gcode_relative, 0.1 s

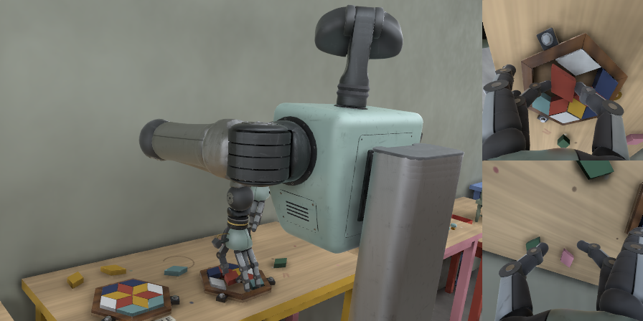R 586 -301 109, 0 0 -100, -50 87 0, 46, tips 0 -33 145, 23 100 131, 0 31 147, -23 101 131. L 406 -45 48, -1 1 -100, 100 7 -1, 34, tips 0 28 144, 23 -79 145, 0 -24 147, -23 -79 145. Base. Camera -505 818 646, 72 -67 -20, -67 -74 10

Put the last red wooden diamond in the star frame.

T1 G91 G1 X0.0 Y0.0 Z0.0 A0.0 B0.0 C0.0 S46.7
T2 G91 G1 X-0.1 Y0.2 Z-0.7 A0.0 B0.0 C0.0 S19.8
